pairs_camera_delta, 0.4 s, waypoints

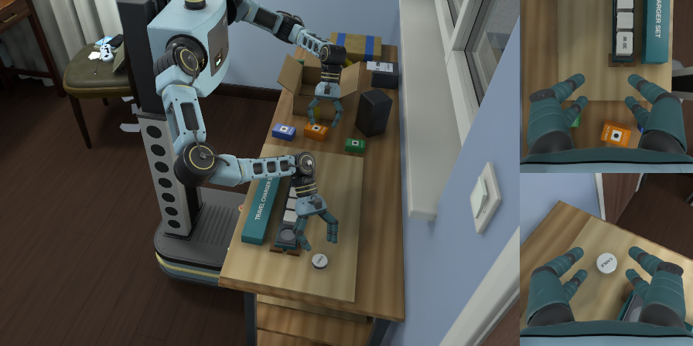R 164 191 1173, 24 97 1, -95 24 -18, 60, tips 19 -38 131, 19 38 131, -19 38 131, -19 -38 131. L 217 -175 1433, -10 96 27, -98 -14 17, 57, tips 19 37 131, 19 -37 131, -19 -37 131, -19 37 131. Base. Camera 1045, 0 -72 -69

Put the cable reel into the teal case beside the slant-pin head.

R: position x=+9 y=+21 z=-17 rotation rx=+3.9 ry=+4.3 rz=+9.0 thumb thumb_x=+0 thumb_y=+0 thumb_z=+0 index index_x=+0 index_y=+0 index_z=+0 middle middle_x=+0 middle_y=+0 middle_z=+0 ring ring_x=+0 ring_y=+0 ring_z=+1 | L: position x=+0 y=+0 z=+0 grip=+1 thumb thumb_x=+0 thumb_y=+1 thumb_z=+0 index index_x=+0 index_y=+0 index_z=+0 middle middle_x=+0 middle_y=+0 middle_z=+0 ring ring_x=+0 ring_y=+0 ring_z=+0 | base forward=+0 left=+0 turn_left=+0.0
